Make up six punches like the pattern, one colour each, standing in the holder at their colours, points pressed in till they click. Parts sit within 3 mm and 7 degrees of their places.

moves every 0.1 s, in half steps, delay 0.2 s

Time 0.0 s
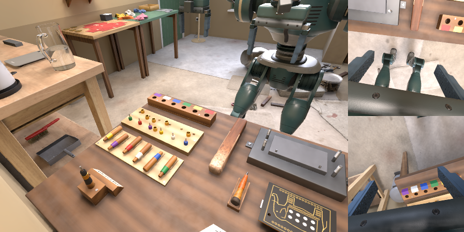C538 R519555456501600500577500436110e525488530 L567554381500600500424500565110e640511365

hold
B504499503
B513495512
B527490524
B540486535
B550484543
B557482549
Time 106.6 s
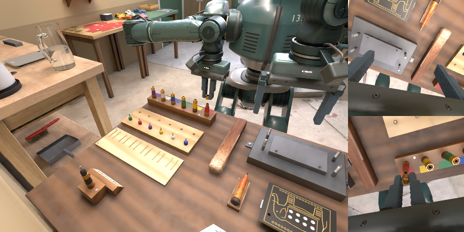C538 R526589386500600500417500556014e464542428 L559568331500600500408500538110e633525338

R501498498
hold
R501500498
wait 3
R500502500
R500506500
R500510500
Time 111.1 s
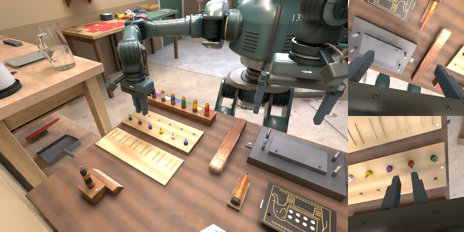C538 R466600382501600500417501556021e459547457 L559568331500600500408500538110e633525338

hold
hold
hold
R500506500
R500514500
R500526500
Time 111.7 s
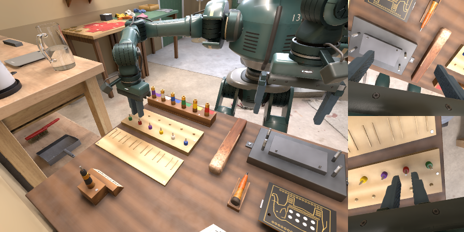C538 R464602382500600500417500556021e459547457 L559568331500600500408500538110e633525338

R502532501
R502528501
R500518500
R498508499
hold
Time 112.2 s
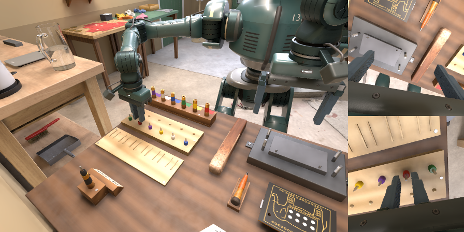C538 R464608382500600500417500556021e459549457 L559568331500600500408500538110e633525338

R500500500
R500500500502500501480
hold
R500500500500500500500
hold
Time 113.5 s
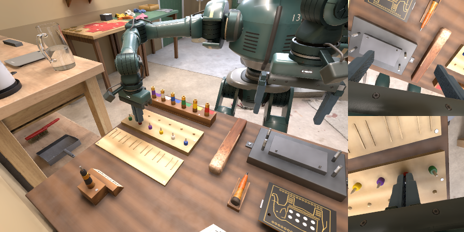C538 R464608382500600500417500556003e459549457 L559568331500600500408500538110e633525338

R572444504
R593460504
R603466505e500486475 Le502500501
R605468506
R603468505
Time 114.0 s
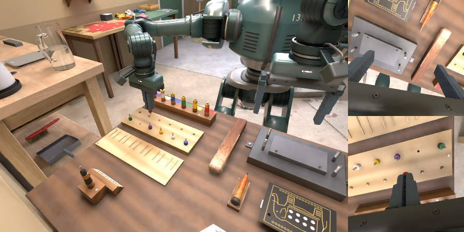C538 R478595383500600500417500556003e459547455 L559568331500600500408500538110e633525338

R605468506
R603468505
R603470505
R599478504
R591490504e520482431
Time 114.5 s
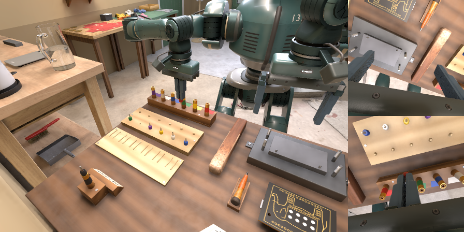C538 R505586385500600500417500556003e460543443 L559568331500600500408500538110e633525338

R568504505
R541510502
R518508502
hold
hold
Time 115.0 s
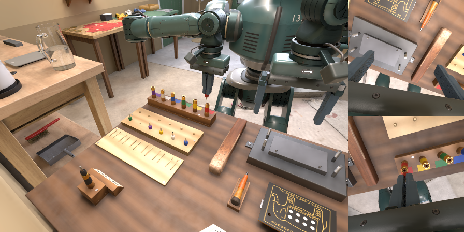C538 R526585386500600500417500556003e464540428 L559568331500600500408500538110e633525338

hold
R498504499
R498508499
R500510500
R500510500
R500512500
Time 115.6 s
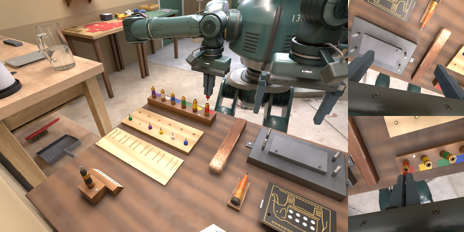C538 R526586386500600500417500556003e464541427 L559568331500600500408500538110e633525338

R498512499
R500512500
R500510500
R500510500
R500512500
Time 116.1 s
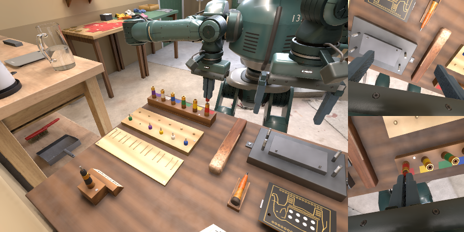C538 R526589386500600500417500556003e464542428 L559568331500600500408500538110e633525338

R500510500
hold
hold
hold
R500506500
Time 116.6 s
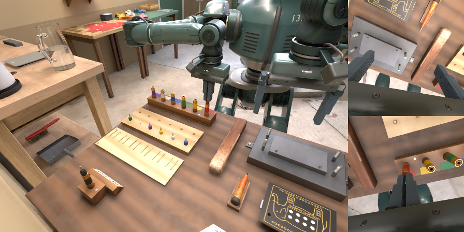C538 R526591386500600500417500556003e464543428 L559568331500600500408500538110e633525338

R500512500
R500514500
R499520502
R499524502
R497526501
hold
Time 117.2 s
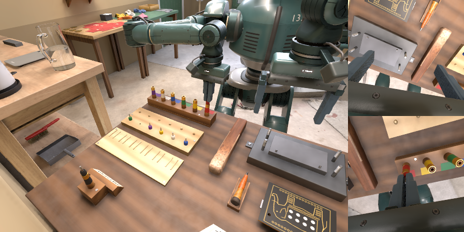C538 R526592386500600499417500556003e464544428 L559568331500600500408500538110e633525338

hold
hold
R499512502
R499504502503500499517
R499502502
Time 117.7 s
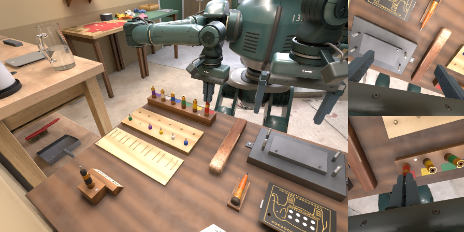C538 R526592386500600500417501556004e464544428 L559568331500600500408500538110e633525338

hold
hold
R498502499
R492496491
R483490480
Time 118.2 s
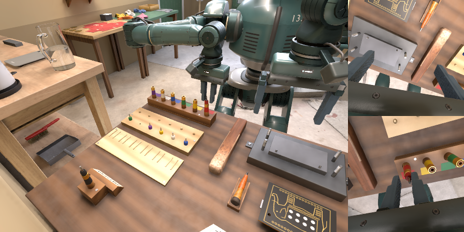C538 R526592386501600500417501556020e464544428 L559568331500600500408500538110e633525338

R460490468
R435496461
R416510461
R406524466
R405530470
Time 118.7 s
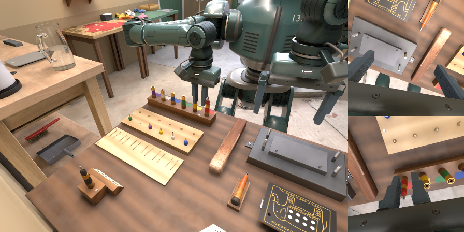C538 R516591379501600501417500556021e463544430 L559568331500600500408500538110e633525338

R405530470e491504529
R409530469
R419530472
R441526481
R464520489
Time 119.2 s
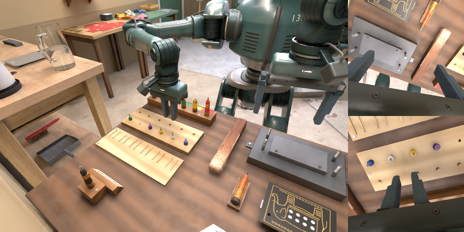C538 R491599370501600501417501556021e460546439 L559568331500600500408500538110e633525338

R485510495
R496504499499500502500
R500500500
hold
R500500500
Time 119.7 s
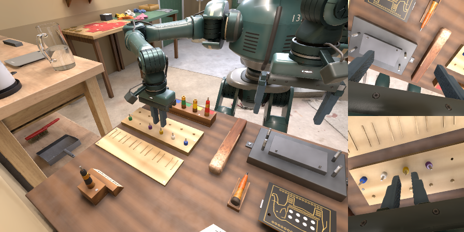C538 R484602368500600500417500556021e460548439 L559568331500600500408500538110e633525338

R500506500
R500514500
R502524501
R502532501
R500528500
R501518498
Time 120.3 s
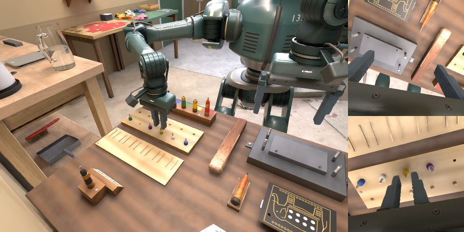C538 R485606368500600500417500556021e460549439 L559568331500600500408500538110e633525338

R501510498
hold
hold
R500498500500500500480
hold
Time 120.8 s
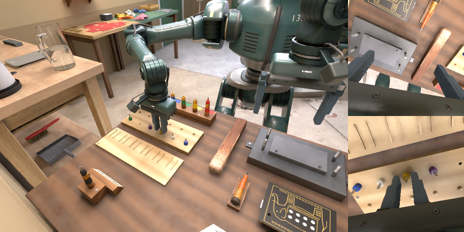C538 R485609368500600500417500556021e461550439 L559568331500600500408500538110e633525338

hold
hold
hold
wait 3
R500486500
R503468503
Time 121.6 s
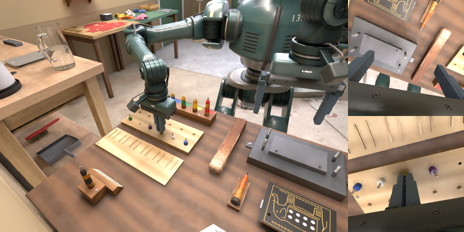C538 R485609368500600500417500556003e460550439 L559568331500600500408500538110e633525338

R517446514
R533432527
R554432542
R569442553
R578448560
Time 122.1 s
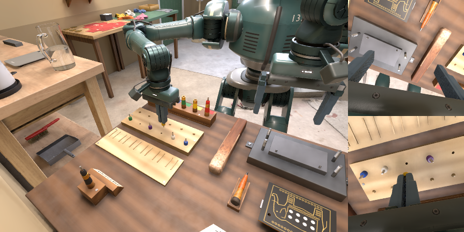C538 R488599371500600500417500556003e460547441 L559568331500600500408500538110e633525338

R579450561e500474506
R578460560
R574474557
R556494543
R536508526
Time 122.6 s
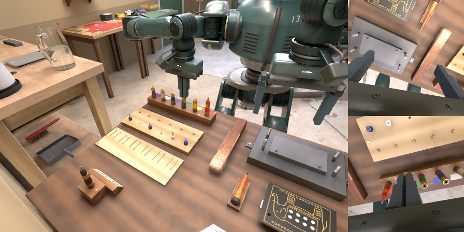C538 R507585386500600500417500556003e460542443 L559568331500600500408500538110e633525338

R517510512
hold
hold
R500500500
R500502500
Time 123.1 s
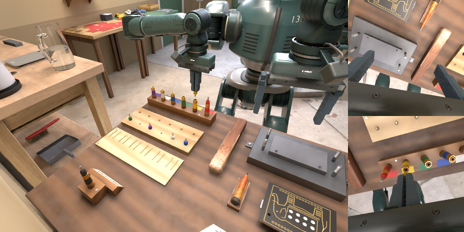C538 R516585393500600501417500556003e460541442 L559568331500600500408500538110e633525338

R500506500
R500510500
R500510500
R500510500
R500512500
R499512502
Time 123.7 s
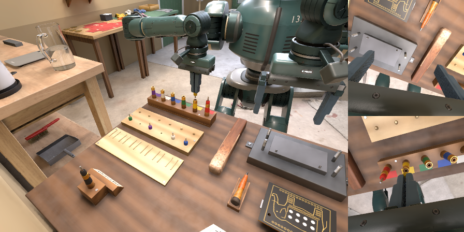C538 R516587393500600501417500556003e460542442 L559568331500600500408500538110e633525338

R499510502
R500510500
R500510500
R500510500
R500506500
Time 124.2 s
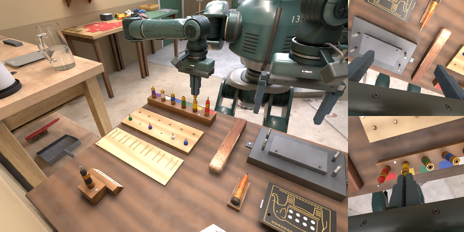C538 R516590393500600501417500556003e460543442 L559568331500600500408500538110e633525338

hold
hold
R500506500
R500512500
R500516500
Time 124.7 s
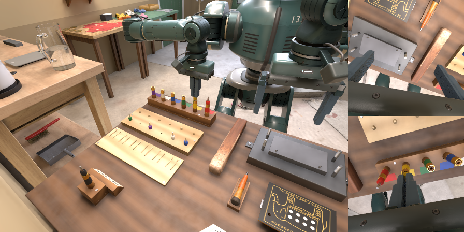C538 R516591393500600501417500556003e460544443 L559568331500600500408500538110e633525338

R500522500
R499524502
R499524502
R499524504
hold
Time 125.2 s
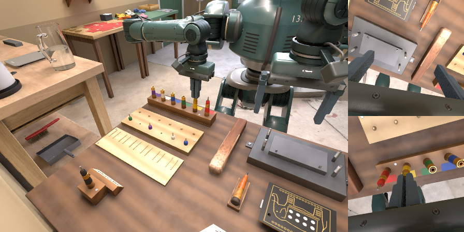C538 R516592393500600499417500556004e460544443 L559568331500600500408500538110e633525338

hold
R499512502
R499504502503500499517
R499502502
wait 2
R498502499
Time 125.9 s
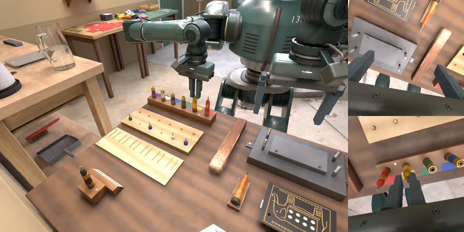C538 R516592393501600500417501556018e460544443 L559568331500600500408500538110e633525338

R492496493
R484490484
R463488478
R438490476
R416500486
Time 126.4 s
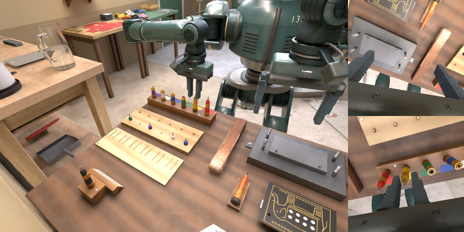C538 R514591391501600501417500556021e460544443 L559568331500600500408500538110e633525338

R406512498e496500560
R401518502
R401520502
R403520503
R400518504
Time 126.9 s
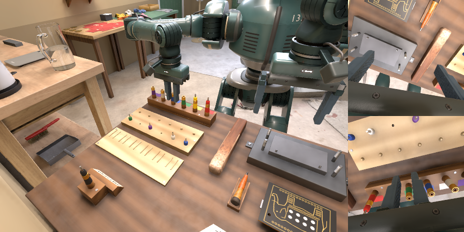C538 R493592388501600500417501556021e459545455 L559568331500600500408500538110e633525338

R400518504
R403518503
R409522503
R420524502
R442522503499500502500
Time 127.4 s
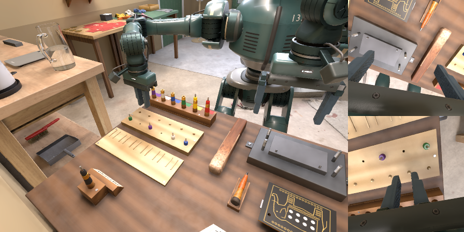C538 R467597389501600500417501556021e459546463 L559568331500600500408500538110e633525338

R466516500
R485510500
R496504499
hold
hold
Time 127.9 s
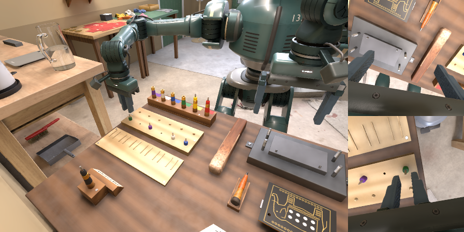C538 R453602389501600500417500556021e459547464 L559568331500600500408500538110e633525338

R500506500
R500514500
R500524500
R501530498
R501528498
R502520501
